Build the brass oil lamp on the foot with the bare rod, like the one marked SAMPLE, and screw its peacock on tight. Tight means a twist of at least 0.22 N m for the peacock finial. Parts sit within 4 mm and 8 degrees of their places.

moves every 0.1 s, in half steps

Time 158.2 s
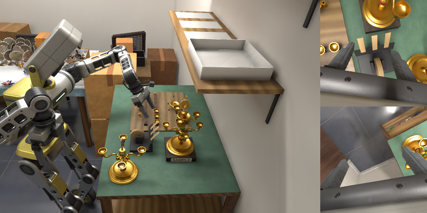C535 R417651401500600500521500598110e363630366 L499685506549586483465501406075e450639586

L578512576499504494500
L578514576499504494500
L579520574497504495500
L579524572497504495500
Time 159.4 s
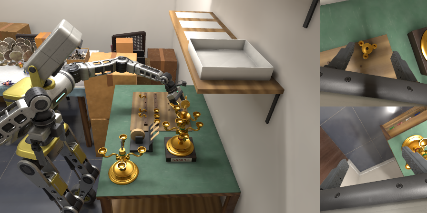C535 R417651401500600500521500598110e363630366 L550710549555579474457500410075e452657585

L530562501
L515540496
L505518495
L501506496
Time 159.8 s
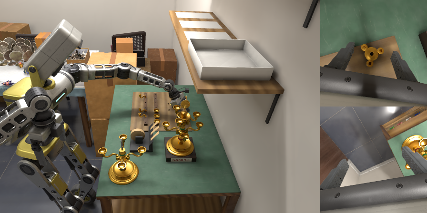C535 R417651401500600500521500598110e363630366 L555720549555579473456500410075e455663579

hold
hold
L502510498
L506524499
L511542496498500500500
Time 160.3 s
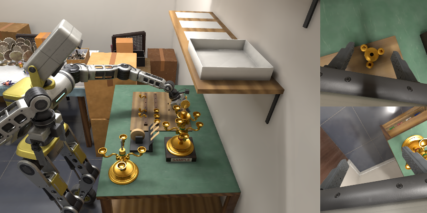C535 R417651401500600500521500598110e363630366 L555722549555579473456500410075e456664577

L513550492
L512542492
L509528495
hold
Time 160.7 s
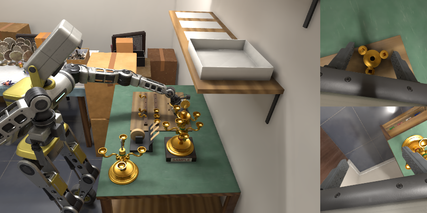C535 R417651401500600500521500598110e363630366 L558731547555579473456499410075e458670569

L500504500
hold
hold
L500500500500500500460
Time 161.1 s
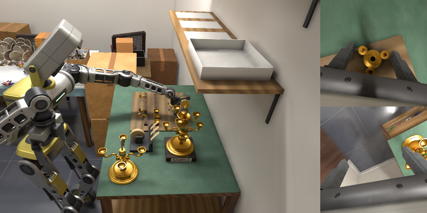C535 R417651401500600500521500598110e363630366 L558731547555579473456499410075e458670569

L500500500500500500460
L500500500500500500460
L500500500500500500490
L500500500500500500490
L500500500500500500490
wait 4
L500488500
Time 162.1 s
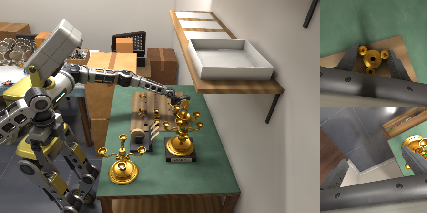C535 R417651401500600500521500598110e363630366 L558731547555579473456499410058e458670569

L498474500
L492448497500502498500
L481428491500504498500
L461418479500510500500e477444563
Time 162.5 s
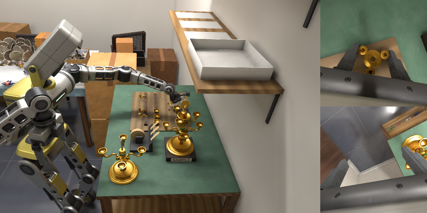C535 R417651401500600500521500598110e363630366 L556722546556578472455500411058e456664576

L441420468500518502500e469444566
L428424459500526502500
L425430453500532500500
L424434447500536500500
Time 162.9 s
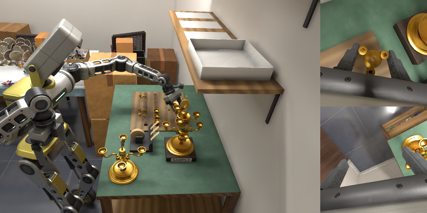C535 R417651401500600500521500598110e363630366 L544707540551579465443500418058e449654589

L422436442498538500500
L421440438498538502500
L422442436500538502500
L424444431500540500500
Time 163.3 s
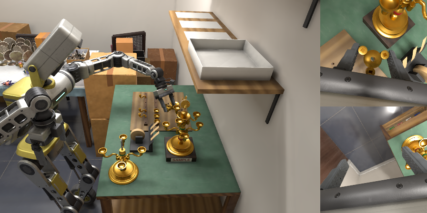C535 R417651401500600500521500598110e363630366 L525693526538579451421500438058e445651594

L425446429500540500500
L425450427500538500500
L427450425500538500500e511480486
L428454423500538500500e516478478
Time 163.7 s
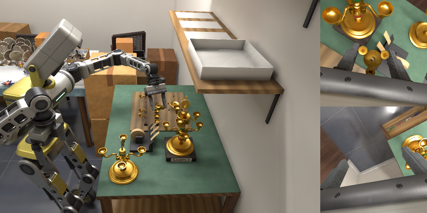C535 R417651401500600500521500598110e363630366 L509682511523579443407500463058e446647593

L430454421498538500500e521482471
L432458420498538502500e524486466
L435460418500536502500e527484458
L435462414500536500500e531484448
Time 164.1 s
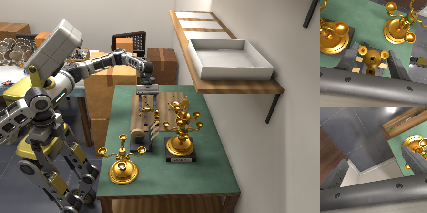C535 R417651401500600500521500598110e363630366 L496675496508579439401500487058e451644586

L438464412500536500500e530482444
L440468411500536500500
L444472410500536500500
L445478408500536500500
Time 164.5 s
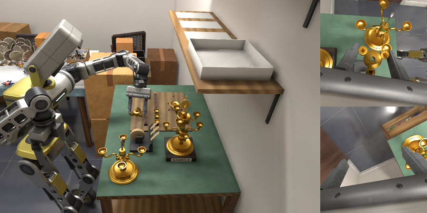C535 R417651401500600500521500598110e363630366 L481667474489579440401500517058e458640571

L449482406498534500500
L451490405498530500500
L455498405500526500500
L464518415500518500500
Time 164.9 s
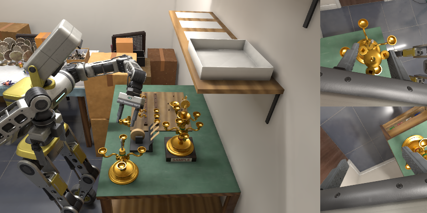C535 R417651401500600500521500598110e363630366 L470665454476579444408500540058e462639551

L473536431500510500500e504512438
L486540461498504500500e503514468
L496532487e501510494
L500518500500500500500
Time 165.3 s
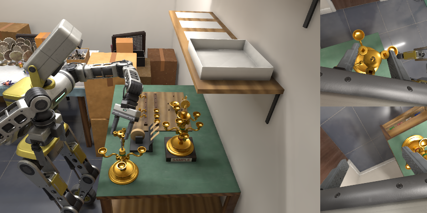C535 R417652401500600500521500598110e363630366 L466672444473579445410500544058e463641543

hold
hold
hold
hold
L502502500
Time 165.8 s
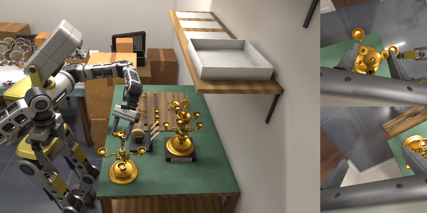C535 R417651401500600500521500598110e364630366 L466673444473579445410500544058e463642543

L502506500
L502510500
L500510500498498502500
L500510500
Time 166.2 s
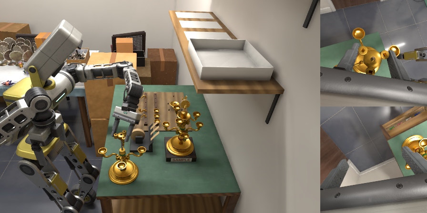C535 R417651401500600500521500598110e364630366 L467675444472578444410499543058e463643543

L500510500500500500500
L500510500
L500510500
L500508500
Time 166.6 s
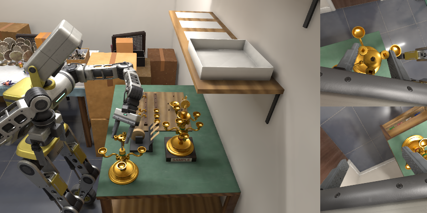C535 R417651401500600500521500598110e364630366 L467678444473578444410499544058e463644543

L500506500
L500504500
hold
hold
hold
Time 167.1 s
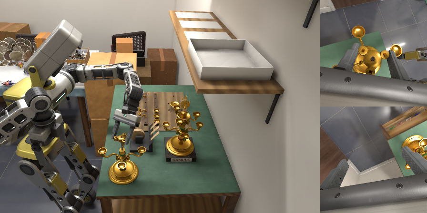C535 R417651401500600500521500598110e364630366 L467679444473578444410500544058e463645543

L500512500
L500530500
L500554502
L500564500
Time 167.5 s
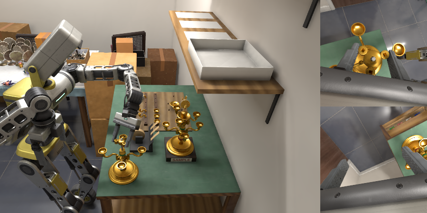C535 R417651401500600500521500598110e364630366 L467685444473578444410499544058e464648544

L500552500
L500532500
hold
L500504500
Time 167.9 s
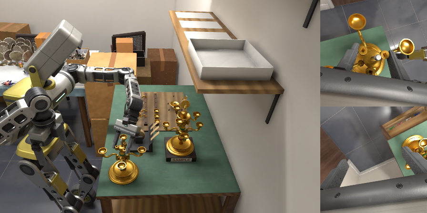C535 R417651401500600500521500598110e364630366 L467693444473578444410500544058e464652544

hold
hold
L500500500500500500513
hold
hold
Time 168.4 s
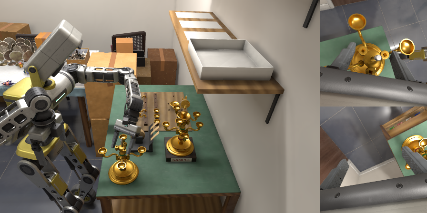C535 R417651401500600500521500598110e364630366 L467693444473578444410500544071e464652544

hold
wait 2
L505488509
L509474522
L515458543500498500500
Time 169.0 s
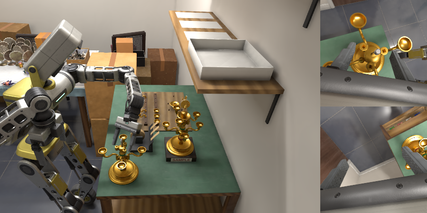C535 R417651401500600500521500598110e364630366 L468690447473578444410499544071e464651546

L521450568500494500460
L523458593502484498460
L520474609506474499460
L517488616506464499490e467478614
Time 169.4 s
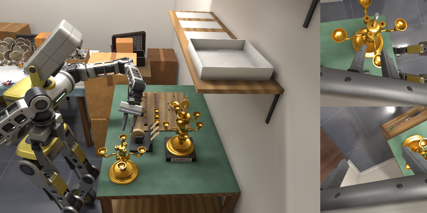C535 R417651401500600500521500598110e364630366 L473682467482580443405500530028e461647564

L514498620508456499500e454478618
L512506622510452500500
L512510622510450500500
L512512622510450500500
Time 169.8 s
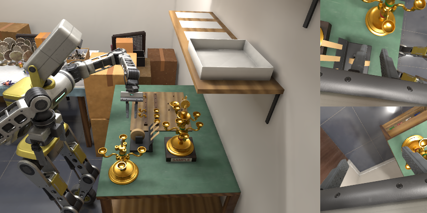C535 R417651401500600500521500598110e363630366 L475683494503584445400500494028e450644588

L510516621510450502500
L510518621510448504500
L510520621510448504500
L510524623510448504500
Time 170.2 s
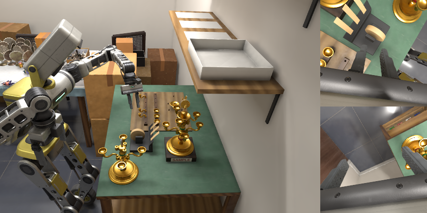C535 R417651401500600500521500598110e363630366 L478687520521587456410500456028e433646605

L510526623509448506500
L510526623509448508500
L510528621509450508500
L510530621509448508500
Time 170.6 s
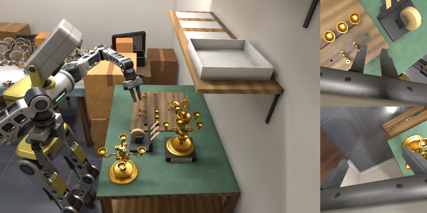C535 R417651401500600500521500598110e363630366 L479692543530590469430499429028e416650615

L510532621507448507500
L508532621507448507500
L508534621507448509500
L508536619505448509500e461512506
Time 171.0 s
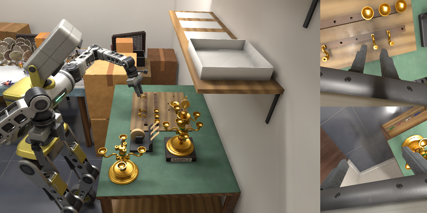C535 R417651401500600500521500598110e363630366 L481699569533593486462499407028e404653618

Re502502500 L508540619503450509500e469514505
L509542617503454509500
L509542613503460507500
L507548603501470504500
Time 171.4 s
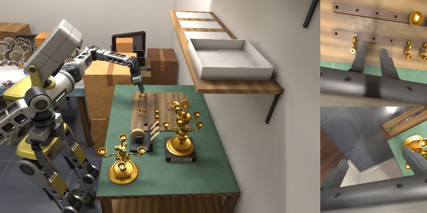C535 R417651401500600500521500598110e364630366 L484709597530595499499500400028e399654619

L508550586502482502500
L507544556502492502500
L506532525
L503516507
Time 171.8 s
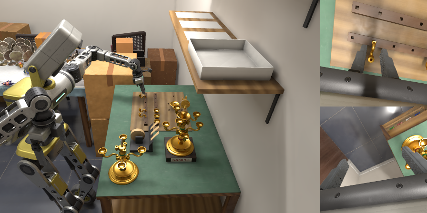C535 R417651401500600500521500598110e364630366 L485718608528596501504500400028e399654619

L500506500
hold
hold
L502510498500498498500
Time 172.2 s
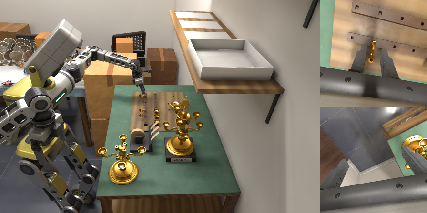C535 R417651401500600500521500598110e364630366 L485718608529596501504500400028e399654619

L505522497
L507538497
L508548499498500500500
L506542499
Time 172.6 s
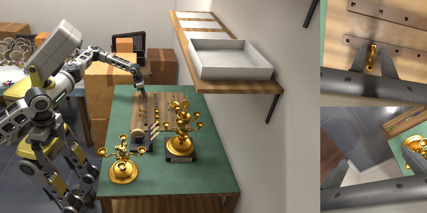C535 R417651401500600500521500598110e364630366 L486727607529596501505499400028e401654619

L504528501
hold
L500504500
hold
hold
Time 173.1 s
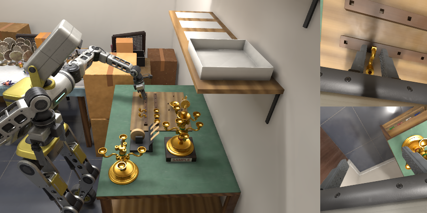C535 R417651401500600500521500598110e364630366 L487729607530596501505499400028e403654619

L500502500500500500472
hold
hold
hold
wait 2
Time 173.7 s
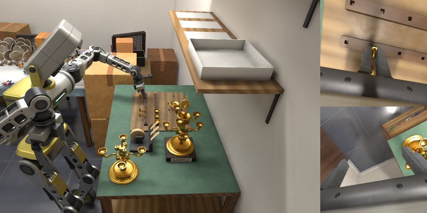C535 R417651401500600500521500598110e364630366 L487729607530595501505500400009e403654619

L500490500
L500476498
L498456489
L496440475
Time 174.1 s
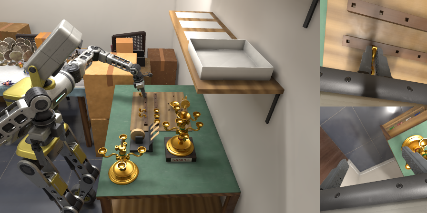C535 R417651401500600500521500598110e364630366 L486724607530596501505500400009e401654619

L494432450
L492430430
L488432417
L486436413
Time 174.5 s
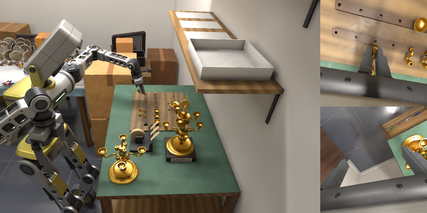C535 R417651401500600500521500598110e364630366 L484709593530595501505500400009e401654619

L487442411500500502500
L487444409
L486446404
L486448404
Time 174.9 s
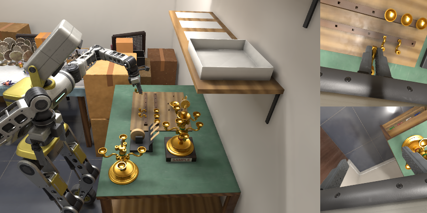C535 R417651401500600500521500598110e364630366 L482699576529596501506500400009e409652617

Re498500500 L486452404e564476478
L486456402500500502500
L486456402500498502500
L484460400
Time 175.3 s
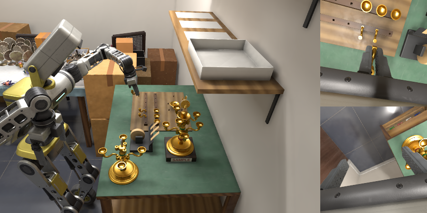C535 R417651401500600500521500598110e364630366 L478687552528596502506500400009e424647611

L484460400
L485462398
L485466398e571456429
L485468398500500502500e566454422
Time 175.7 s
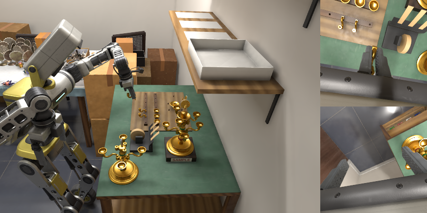C535 R417651401500600500521500598110e364630366 L474679530528596502506500400009e440638598

L485470396e561456413
L483472396e554460410
L483476396e544460406
L483478394
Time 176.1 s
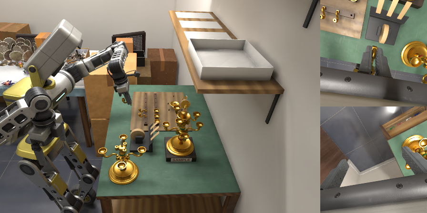C535 R417651401500600500521500598110e364630366 L471673508527596502506500400009e452629578

L483482394498498502500
L483486394
L483490394
L484494392
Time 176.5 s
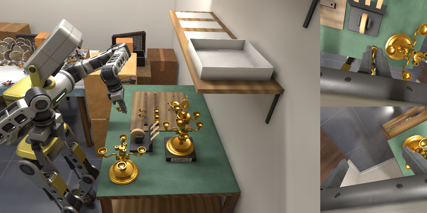C535 R417651401500600500521500598110e364630366 L467670485527596502508500400009e457624556

L484500392500500500500
L483508394
L485518396
L485528398
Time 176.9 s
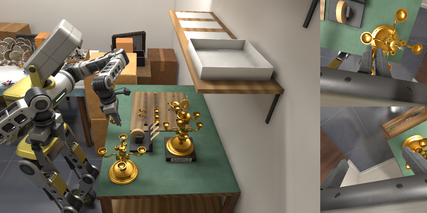C535 R417651401500600500521500598110e364630366 L464671462526596502508500400009e456623532

L486542413
L491552434
L496550463
L498536486
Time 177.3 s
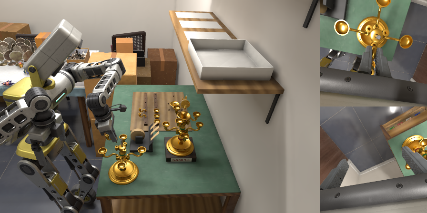C535 R417651401500600500521500598110e364630366 L461680448526596502508500400009e454628518

L500520498
hold
L500500502500500502500
hold
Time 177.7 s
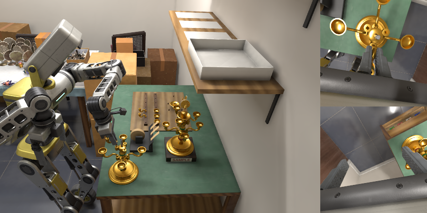C535 R417651401500600500521500598110e364630366 L461684447526596502508500400009e454629518

hold
L502504500
L500508500500498500500
L500510500
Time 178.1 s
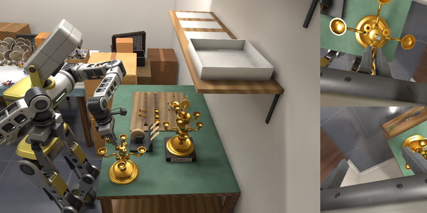C535 R417651401500600500521500598110e364630366 L461684447526597502508500400009e455630518

L500510500
L500512500
L500512500
L500510500
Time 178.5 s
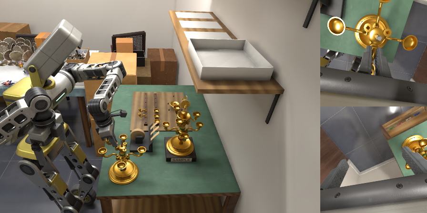C535 R417651401500600500521500598110e364630366 L461687447526597502508500400009e455631518

L500510500
L500510500
L500508500
L500504500
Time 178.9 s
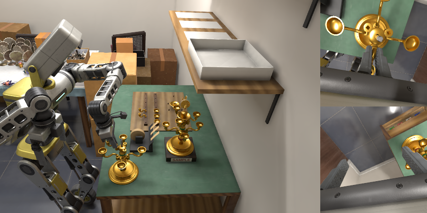C535 R417651401500600500521500598110e364630366 L461689447526597502508500400009e455632518

hold
hold
L500500500500500500513
hold
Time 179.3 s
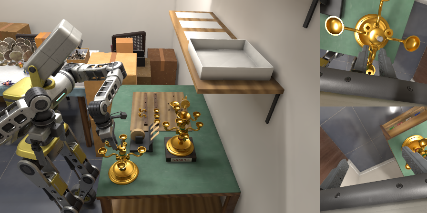C535 R417651401500600500521500598110e364630366 L461689447526597502508500400022e455632518

hold
hold
hold
hold
L496486499
